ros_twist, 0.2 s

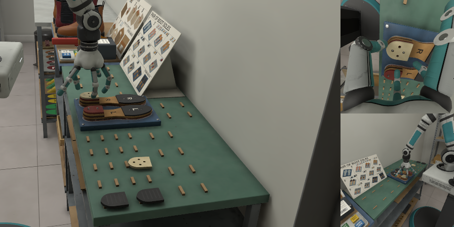R 390 139 84, 0 1 -100, 81 -59 -1, 81, tips 0 -47 146, 113 -36 129, 30 42 146, -28 38 147, -113 -37 129. Base. Camera 393 -1233 641, 19 89 -42, 98 -18 8

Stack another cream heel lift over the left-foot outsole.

twist: {linear: {x: 0.055, y: -0.161, z: 0.042}, angular: {x: -0.01, y: 0.01, z: 0.43}}
gripper: {position: 0.080}
thumb: {thumb_x: 0.000, thumb_y: 0.000, thumb_z: 0.000}
index: {index_x: 0.000, index_y: 0.000, index_z: 0.000}
middle: {middle_x: -0.004, middle_y: -0.007, middle_z: 0.001}
ring: {ring_x: 0.000, ring_y: 0.000, ring_z: 0.000}
little: {little_x: 0.000, little_y: 0.000, little_z: 0.000}
cmd_vel: {linear: {x: 0.000, y: 0.000}, angular: {z: 0.00}}
